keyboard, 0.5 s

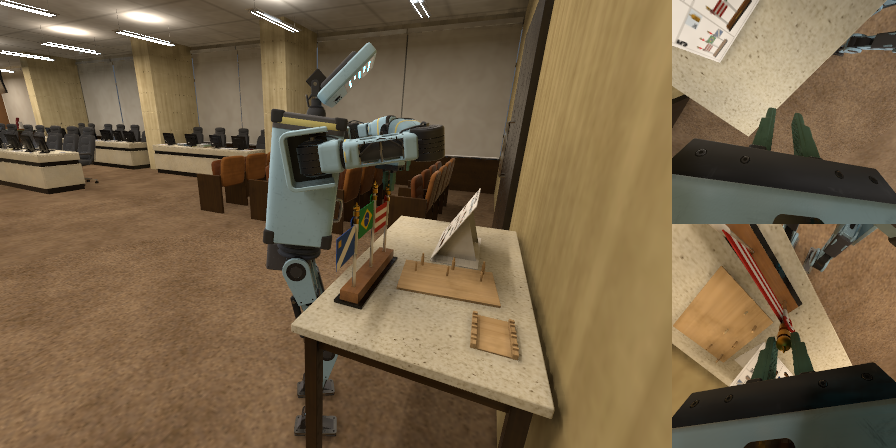R 215 244 1250, 2 100 0, -70 1 72, 20. L 350 217 1614, 0 100 0, -100 0 -9, 24. Base. Camera 568, 1 31 95, 100 -2 0

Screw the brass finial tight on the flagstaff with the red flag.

R> i1 e64 x2
